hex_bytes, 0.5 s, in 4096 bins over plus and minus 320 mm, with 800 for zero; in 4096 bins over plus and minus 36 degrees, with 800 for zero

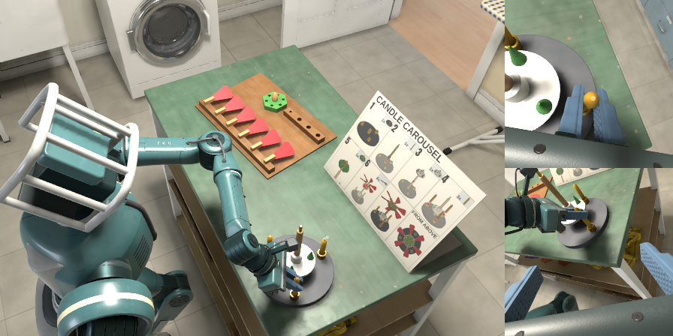R 13 965 296, 37 50 78, 76 31 -56, 110. L 108 1084 524, 64 77 -4, -7 0 -100, 13. Base. Camera 1180, 0 77 64, 100 0 0

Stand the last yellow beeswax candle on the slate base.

8008008008008008000007DC80182B800800800FFF800800800
